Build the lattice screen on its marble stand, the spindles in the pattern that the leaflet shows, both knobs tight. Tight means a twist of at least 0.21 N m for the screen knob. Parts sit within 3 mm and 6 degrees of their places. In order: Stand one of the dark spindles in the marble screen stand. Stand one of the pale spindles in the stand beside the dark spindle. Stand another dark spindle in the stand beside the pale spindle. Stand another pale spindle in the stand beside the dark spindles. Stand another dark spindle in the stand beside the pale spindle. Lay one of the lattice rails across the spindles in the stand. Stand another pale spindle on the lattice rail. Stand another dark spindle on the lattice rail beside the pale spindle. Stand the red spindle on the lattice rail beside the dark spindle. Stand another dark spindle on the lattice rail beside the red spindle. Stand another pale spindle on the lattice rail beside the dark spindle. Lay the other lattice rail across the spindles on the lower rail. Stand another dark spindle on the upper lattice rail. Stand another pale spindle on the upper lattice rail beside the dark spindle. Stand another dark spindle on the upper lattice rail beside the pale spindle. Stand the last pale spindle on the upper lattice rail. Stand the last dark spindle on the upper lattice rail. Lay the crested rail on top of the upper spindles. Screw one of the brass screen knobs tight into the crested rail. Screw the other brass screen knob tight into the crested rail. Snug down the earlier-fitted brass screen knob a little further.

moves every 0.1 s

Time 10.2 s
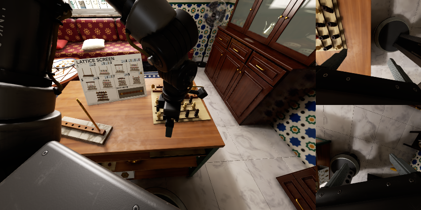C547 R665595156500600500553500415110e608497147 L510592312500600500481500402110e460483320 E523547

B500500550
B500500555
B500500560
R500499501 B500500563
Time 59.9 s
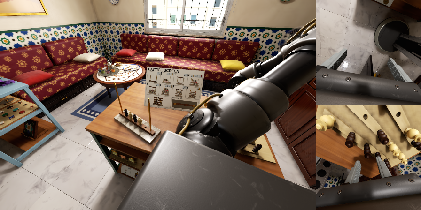C540 R600626332520594472581500559042e600509320 L416594247500600500596500473110e403486197 E438540

hold
hold
hold
R499508501
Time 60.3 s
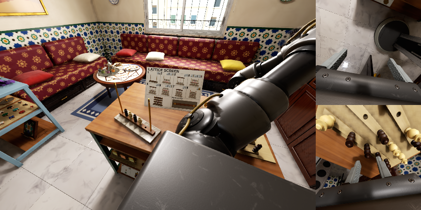C540 R600626332520594473581500559042e600509320 L416594247500600500596500473110e403486197 E438540

R499517501
R499525501e507523512
R500527501e507524512
R500525500e505522511
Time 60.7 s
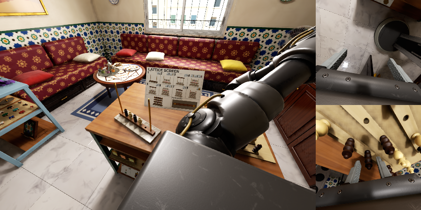C540 R599636333520594472581500559042e603517324 L416594247500600500596500473110e403486197 E438540

R500519499e503516508
R500510500
hold
hold
R500499499500500500460
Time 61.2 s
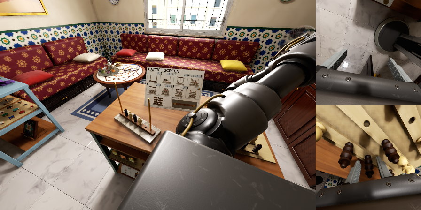C540 R599640333520594472581500559042e604521327 L416594247500600500596500473110e403486197 E438540

R500499499500500500460
R500500500500500500460
R500500500500500500460
hold
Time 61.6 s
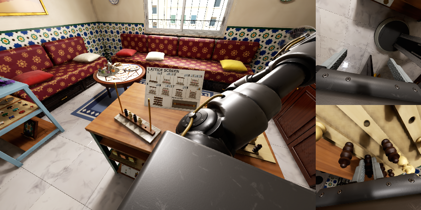C540 R599640333520594472581500559019e604521326 L416594247500600500596500473110e403486197 E438540

hold
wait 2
R500489500
R499477500
R495465501
